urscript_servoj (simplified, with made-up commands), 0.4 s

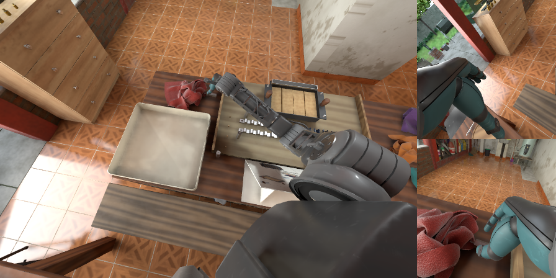R joints 0 32 5 101 7 -67 76, 552 -481 901, 38 19 -91, 45 -89 0, 19, tips 15 23 124, 16 70 126, 6 44 75, -10 40 66. L joints 1 66 37 120 72 -98 15, 423 476 1227, 0 0 -100, -100 0 0, 96, tips 15 12 123, 21 -106 124, 4 -106 125, -13 -107 122. Torso joints 503. Base. Head -50 68. Camera 197 -44 1562, 24 -29 -93, -77 -64 0
right: servoj([-0.0016, 0.5665, 0.0864, 1.7645, 0.1192, -1.1630, 1.3345])
right: rq_move(205)
right: set_thumb([0.015, 0.023, 0.124])
right: set_index([0.016, 0.070, 0.126])
right: set_middle([0.006, 0.044, 0.075])
right: set_ring([-0.010, 0.040, 0.066])
left: servoj([0.0217, 1.1485, 0.6387, 2.1018, 1.2622, -1.7156, 0.2561])
left: rq_move(0)
left: set_thumb([0.015, 0.012, 0.123])
left: set_index([0.021, -0.106, 0.124])
left: set_middle([0.004, -0.106, 0.125])
left: set_ring([-0.013, -0.107, 0.122])
set_torso([0.503])
set_base([0.000, 0.000, 0.0000])
set_head([-0.8739, 1.1866])

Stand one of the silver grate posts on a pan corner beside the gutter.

right: servoj([-0.0177, 0.5536, 0.0879, 1.7201, 0.1015, -1.1093, 1.3394])
right: set_thumb([0.015, 0.024, 0.124])
right: set_index([0.015, 0.071, 0.126])
